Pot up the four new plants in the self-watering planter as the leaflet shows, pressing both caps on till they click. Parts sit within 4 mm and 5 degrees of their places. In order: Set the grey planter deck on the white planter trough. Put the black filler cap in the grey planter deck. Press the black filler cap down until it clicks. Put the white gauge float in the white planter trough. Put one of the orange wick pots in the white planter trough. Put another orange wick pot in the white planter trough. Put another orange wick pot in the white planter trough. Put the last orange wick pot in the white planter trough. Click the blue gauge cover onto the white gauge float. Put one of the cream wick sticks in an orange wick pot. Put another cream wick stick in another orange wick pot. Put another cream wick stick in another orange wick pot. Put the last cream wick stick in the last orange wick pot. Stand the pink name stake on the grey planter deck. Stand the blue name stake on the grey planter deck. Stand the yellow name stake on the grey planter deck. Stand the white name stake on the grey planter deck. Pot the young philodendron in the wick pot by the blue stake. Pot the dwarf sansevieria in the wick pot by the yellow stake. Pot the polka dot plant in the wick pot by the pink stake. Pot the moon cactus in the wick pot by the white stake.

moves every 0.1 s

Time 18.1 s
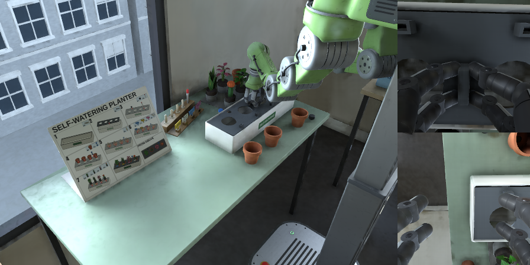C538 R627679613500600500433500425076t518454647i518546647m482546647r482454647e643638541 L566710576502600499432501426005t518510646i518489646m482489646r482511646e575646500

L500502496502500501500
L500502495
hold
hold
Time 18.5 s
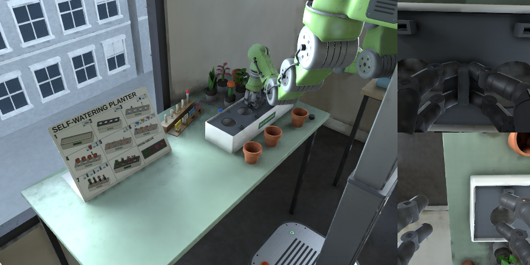C538 R627679614500600500433500425076t518454647i518546647m482546647r482454647e643638541 L566711576501600501432501426005t518510646i518489646m482489646r482511646e575648498

hold
L501500499t500477487i500534478m500534479r500467479
Lt500490495i500516493m500516493r500485493
Lt500501500i500500501m500500501r500500501
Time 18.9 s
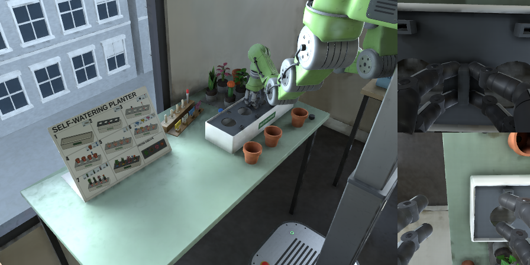C538 R627679613500600500433500425076t518454647i518546647m482546647r482454647e643638541 L566711576501600501432501426007t518511646i518489646m482489646r482511646e575647498

L500500498t500501500i500499500m500499500r500501500
Lt500501500i500498500m500498500r500501500
Lt500501499i500498499m500498499r500501499
Lt500504500i500496500m500496500r500504500
Lt500506500i500493500m500493500r500507500
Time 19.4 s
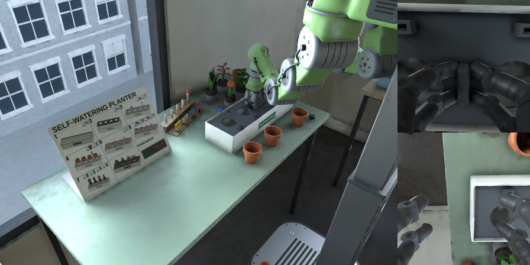C538 R627679613500600500433500425076t518454647i518546647m482546647r482454647e643638541 L566711576501600501432501426013t518515646i518486646m482486646r482513646e575647498

Li500493500m500492500r500508500
Lt500503501i500493500m500493500r500508501
Lt500502501
Lt500502501i500499500r500505501
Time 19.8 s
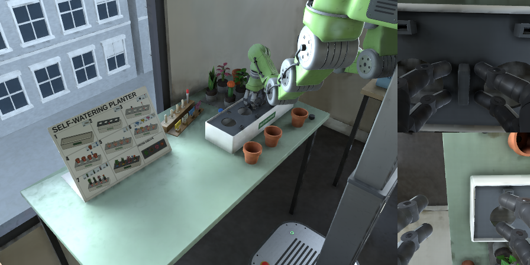C538 R627679613500600500433500425076t518454647i518546647m482546647r482454647e643638541 L566711576501600501432501426025t518519646i518478646m482478646r482521646e575647498

Rt500501500i500498500m500498500r500502500 L500500498t500499500i500505499m500504499r500499500
R502501500500502500500t500507500i500493500m500493500r500507500 L500495498i500505500r500498500
R505504503501504500500t500512500i500488500m500488500r500512500 L500488498t500501500i500501500m500502500r500499500
R511508507501509500500t500511500i500488500m500488500r500512500 L497479497t500504500i500497500m500498501r500501500
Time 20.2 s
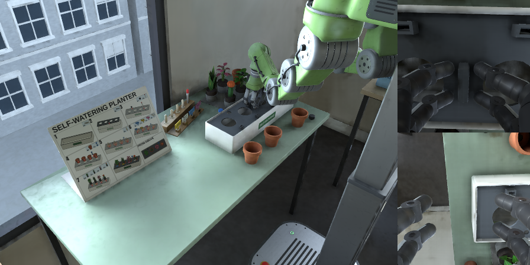C538 R628680614500600500431500427063t518460647i518540647m482540647r482460647e643639541 L566708576501600501432501426021t518518646i518482646m482481645r482520646e575648498

R517513510501514499500t500507500i500493500m500493500r500507500 L493472492i500496500m500497501
R520516513502516499500t500507498i500489498m500489498r500511498 L485474484r500502501
R521518514503517500500t500501500i500499500m500499500r500501500 L476482475499500500500
R522519515503519499500t500503500i500496500m500496500r500504500 L468489468
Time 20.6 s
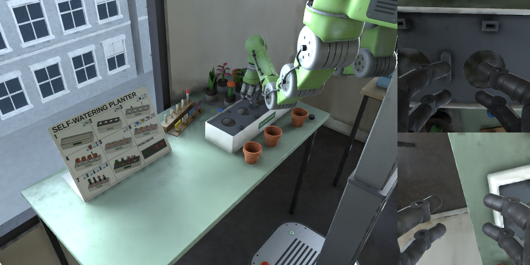C538 R636687621501600502416502445043t518469646i518529646m482529646r482471646e645644545 L560698569501600501432502426028t518522646i518478646m482478646r482522647e573650494

R522519515503519499500t500514497i500482495m500482495r500518495 L463493464
R522518515503519500500t500502500i500499500m500499500r500501500 L461495463
R523518515503518500500 L462495463
R523519516503518500500 L462495462
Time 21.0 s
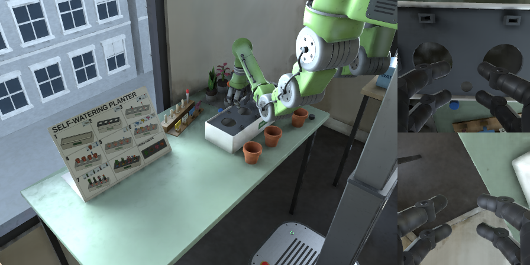C538 R646696628502600504404503471036t518473646i518525645m482525645r482475645e648648549 L544696554502600501432502426028t518522646i518478646m482478646r482522647e568655484

R523519516503519500500i500504501m500504501r500496501 L461496462499500501500
R523519515504519500500 L461496462
R523518515504518500500 L462496462
R522518515504518500500 L462496461
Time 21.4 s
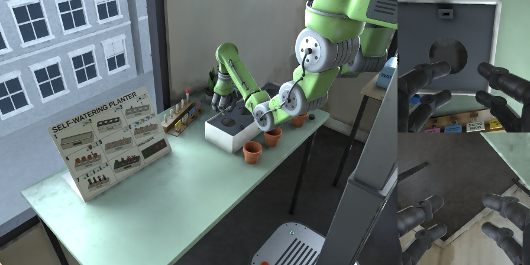C538 R656705635504600507400504499041t518471646i518528646m482528646r482472646e651650554 L527694538501600501432502426028t518522646i518478646m482478646r482522647e563657475

R522519515503519500500 L463496460
R522519515503519500500 L465496458
R522518516504518500500 L467496457
R522518515504517501500 L469496456
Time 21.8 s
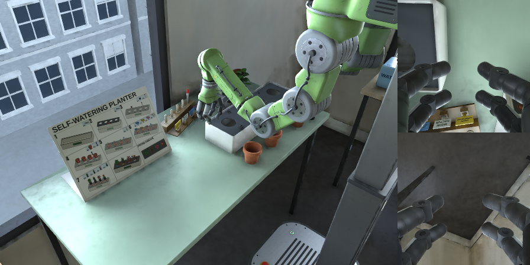C538 R666714643506599509404503527041t518471646i518529646m482529646r482471646e654650560 L512692521501600501432502426028t518522646i518478646m482478646r482522647e560657467

R520516513504516501500 L471495455499500501500
R515511509503512500500 L473495454
R509507506502508500500 L475496453
R504503502502504500500 L475496452
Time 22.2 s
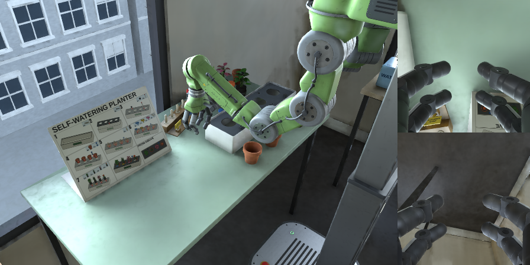C538 R673719648506599512411501545041t518471646i518529646m482529646r482471646e657649565 L499690501501600501432501427028t518522646i518478646m482478646r482522647e558656460

L476496452
L476496451
R500499499500500500500 L476496452
L476496452
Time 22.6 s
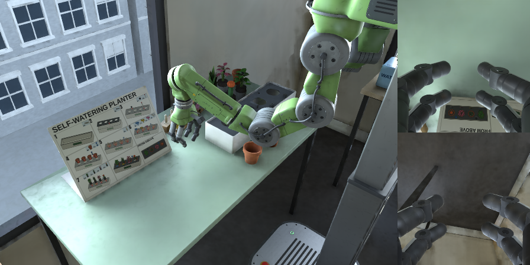C538 R673720648507599512411500546041t518471646i518529646m482529646r482471646e657649564 L489689481501600501432501427028t518522646i518478646m482478646r482522647e555654454

L476496453
L477496456499500501500
L480496459
L485497469
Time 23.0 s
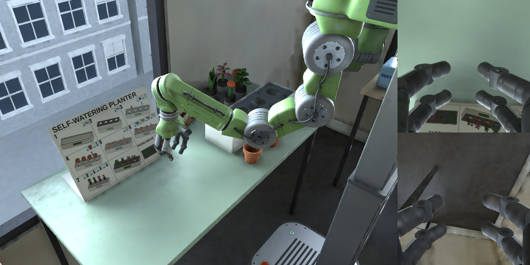C538 R673720648507599512411500546041t518471646i518529646m482529646r482471646e657649564 L478687462500600500432501427028t518522646i518478646m482478646r482522647e549651449

L490498480
L495498490
hold
L501499499
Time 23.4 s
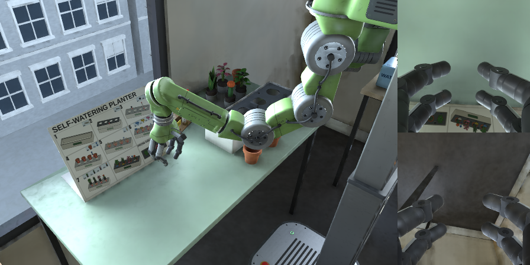C538 R673720648507599512411500546041t518471646i518529646m482529646r482471646e657649564 L475687457500600500432500427028t518522646i518478646m482478646r482522647e547650448

hold
hold
hold
hold
R501498498 L501501499
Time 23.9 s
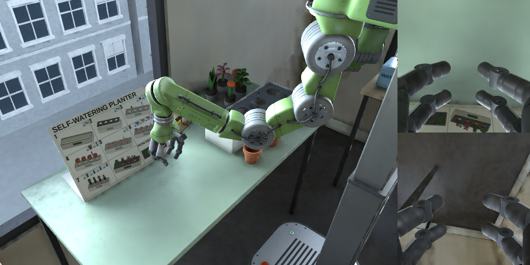C538 R673720648507599512411500546041t518471646i518529646m482529646r482471646e657649564 L476687457500600500432500427028t518522646i518478646m482478646r482522647e548651448

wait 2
L500499499
hold
B500502500
B498508500
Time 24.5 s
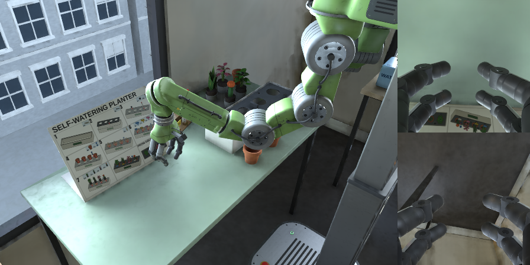C538 R673720648507599512411500546041t518471646i518529646m482529646r482471646e656649564 L476687456500600500432500427028t518522646i518478646m482478646r482522647e547651447

B494519500
B491531500
B489541500
B486549501
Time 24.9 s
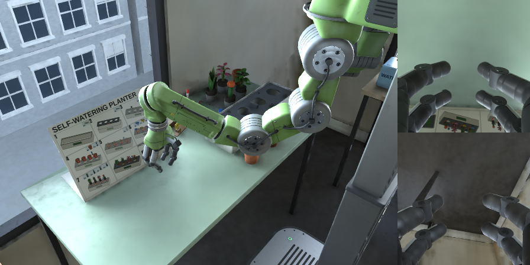C538 R668720637506599512411500546041t518471646i518529646m482529646r482471646e651649552 L470686446500600499432499427028t518522646i518478646m482478646r482522647e541651436

B484554501
B484558500
B484560500
B483559500
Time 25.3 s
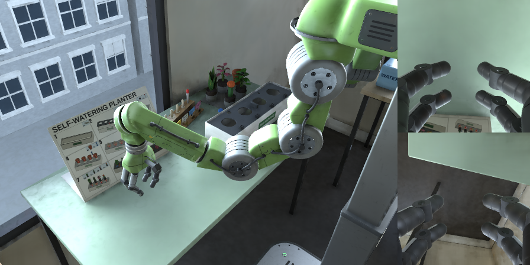C538 R655719612507599512411500546041t518471646i518529646m482529646r482471646e639649529 L458687421500600500432500426028t518522646i518478646m482478646r482522647e530651412

B484556500
B486551500
B488544501
B490536501
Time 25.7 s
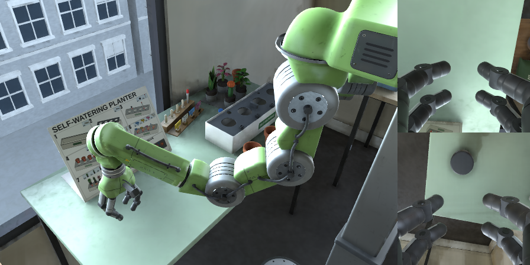C538 R644719591507599513411500546041t518471646i518529646m482529646r482471646e628649508 L447687399500600500432500426028t518522646i518478646m482478646r482522647e520651391

B493526500
B496514500
hold
hold
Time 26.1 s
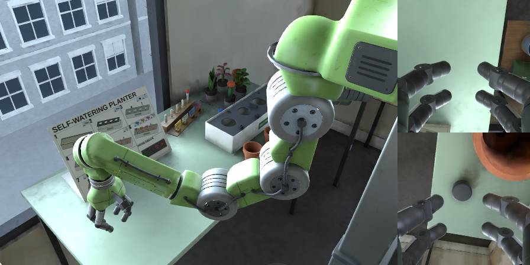C538 R641719584507599513411500546041t518471646i518529646m482529646r482471646e625649502 L444687392500600500432500426028t518522646i518478646m482478646r482522647e516651384

hold
hold
hold
hold
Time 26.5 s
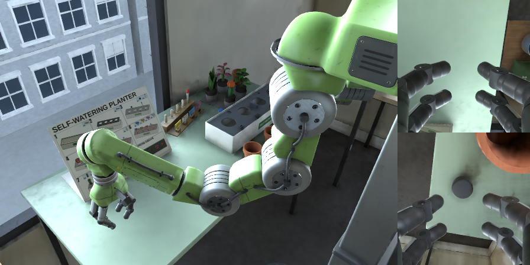C538 R641720586506599512411500546041t518471646i518529646m482529646r482471646e625649502 L445687394500600500432500426028t518522646i518478646m482478646r482522647e516651385

R501503498
R502511501t500502500i500498500m500498500r500502500
R502517502t500505499i500493499m500493499r500507499
R502520501t500502500i500498500m500498500r500502500
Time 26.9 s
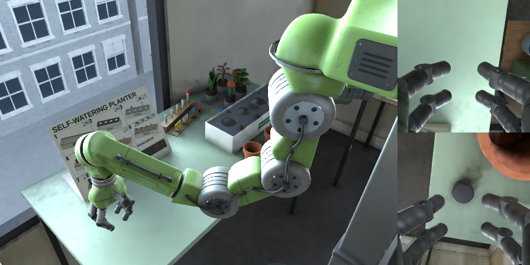C538 R642724585507599512411500546037t518473646i518526646m482526646r482474646e625649503 L444687393500600500432500426028t518522646i518478646m482478646r482522647e516651385

R501517499t500506499i500492498m500492498r500508498
R500510498t500499501i500502501m500502501r500498501
R500504498
R500500498501500500500i500504501m500504501r500496501
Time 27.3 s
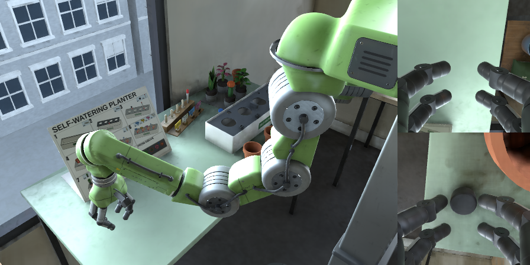C538 R642730585507599512411500546034t518475647i518525646m482525646r482475646e626649504 L444687393500600500432500426028t518522646i518478646m482478646r482522647e516651385

R500499499t500499500
Rt500503500i500497500m500497500r500503500
Rt500509500i500491500m500491500r500509500
Rt500505500i500497500m500497500r500503500
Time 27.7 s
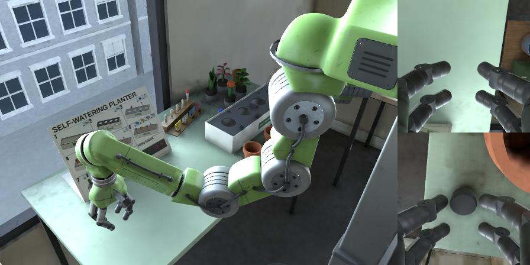C538 R642730585507599513411500546029t518477647i518523647m482523647r482477647e626649504 L444687393500600500432500426028t518522646i518478646m482478646r482522647e516651385

Rt500509497i500487496m500487496r500513496
Rt500519492i500473488m500474488r500526488
Rt500526487i500463480m500465481r500535481
Rm500475486r500525486
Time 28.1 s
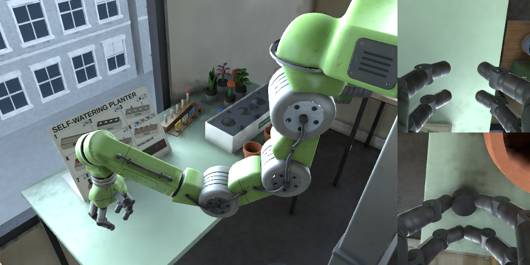C538 R642730585507599513411500546021t518482646i518519646m482505640r482495640e626649504 L444687393500600500432500426028t518522646i518478646m482478646r482522647e516651385

Rt500527487i500463480m500479488r500522488
Rt500524489i500466483m500482491r500518491
Rt500517493i500474489m500490496r500510496
Rt500513496i500480493m500494499r500505499
R500498499m500494498r500505498
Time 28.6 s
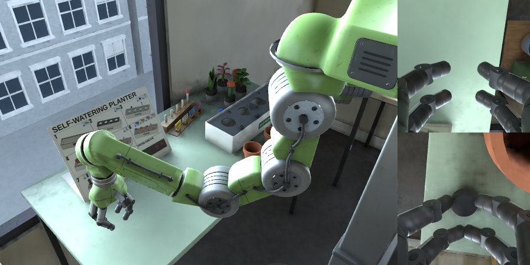C538 R642730586507599513411500546021t518482646i518519646m482506642r482494642e626649504 L444687393500600500432500426028t518522646i518478646m482478646r482522647e516651385

R500493499t500514495r500506497
R500486499
R497476499500498500500
R493467499500495500500
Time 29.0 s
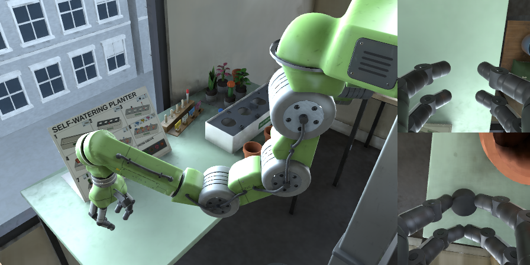C538 R641724586506599513410500545021t518482646i518519646m482506642r482494642e625649502 L444687393500600500432500426028t518522646i518478646m482478646r482522647e516651385

R487460500499492500500t500517493i500476490m500490495r500509495
R482457500498489500500t500519492i500472488m500487493r500513493
R476456500498486500500t500522490i500469485m500483491r500516491
R470459500498484500500t500525488i500466482m500481488r500519488
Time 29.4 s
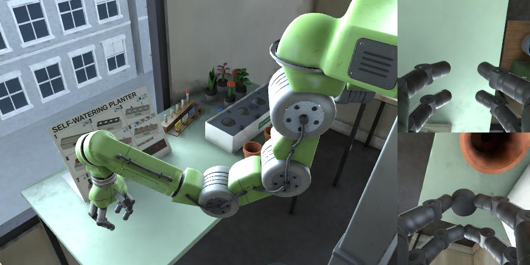C538 R633706586505599513405501530021t518482646i518518646m482505642r482494642e622647501 L444687393500600500432500426028t518522646i518478646m482478646r482522647e516651385

R463466501499483501500t500527486i500463480m500478486r500522486
R456474501499482501500i500462478m500477485r500523485
R452483501499483500500t500527486
R450490500499484500500t500525488i500464481m500480488r500521488
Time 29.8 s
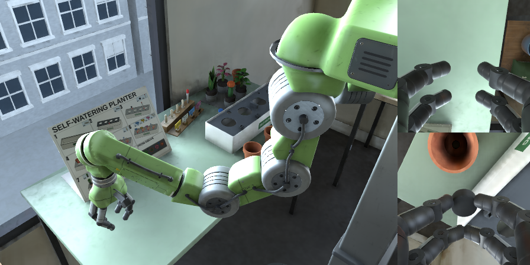C538 R615694587501599513400501504020t518483646i518518646m482505641r482495641e616644503 L444687393500600500432500426028t518522646i518478646m482478646r482522647e516651385

R448495499499484501500t500523489i500467483m500482490r500518490
R448498498499484501500t500517493i500475489m500490495r500510495
R449499495500484501500t500513495i500480492m500495498r500505498
R450499492500485501500t500515494i500478491m500493496r500508496
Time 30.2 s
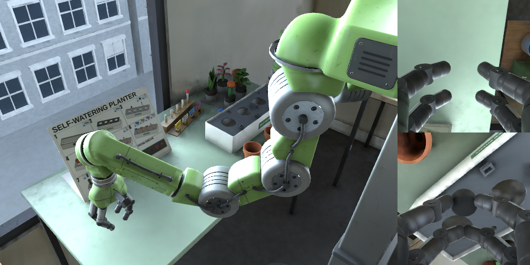C538 R592693586498599511402501480021t518482646i518519646m482506642r482494642e608642504 L444687393500600500432500426028t518522646i518478646m482478646r482522647e516651385

R450499489500485501500t500514494i500480492m500494497r500506497
R451499486500485501500
R452499483500484501500
R452499480501484501500
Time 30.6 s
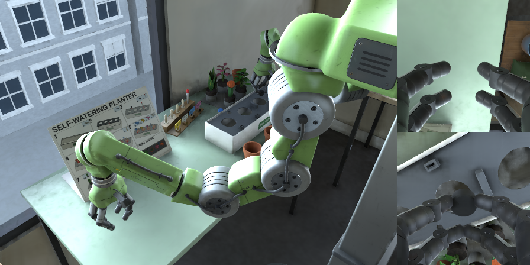C538 R570693581495599510409500458021t518482646i518519646m482506642r482494642e599642502 L444687393500600500432500426028t518522646i518478646m482478646r482522647e516651385

R453499479501485501500
R454500479500485501500
R454500479501485501500t500516494i500478491m500492496r500509496
R455503479501486501500t500514494i500480492m500494497r500507497
